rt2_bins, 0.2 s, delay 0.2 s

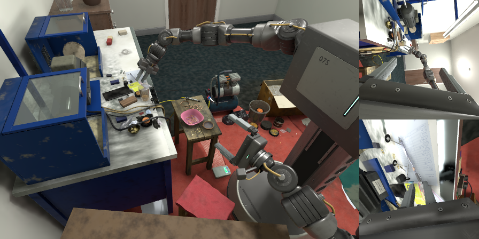R 613 -708 744, 60 0 -80, -80 0 -60, 22. L 452 -39 941, 32 -95 0, -31 -11 94, 110. Camera 744 327 1456, -24 -66 -72, -94 34 0

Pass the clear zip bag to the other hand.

0 128 128 128 128 129 128 249 128 128 128 128 128 128 0
